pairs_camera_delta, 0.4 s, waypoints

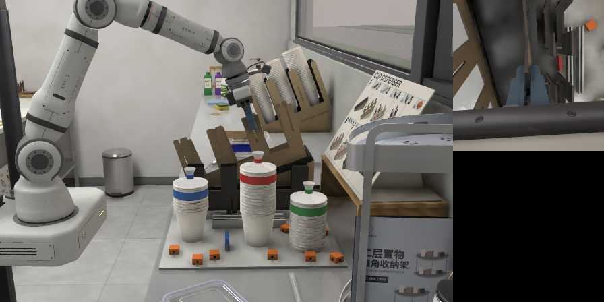R 76 -73 1444, 32 92 25, 1 26 -96, 4. Camera 573, -1 -96 -26

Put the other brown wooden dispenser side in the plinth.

position x=+0 y=+1 z=+1 rotation rx=-0.3 ry=+0.3 rz=+0.1 grip=-4
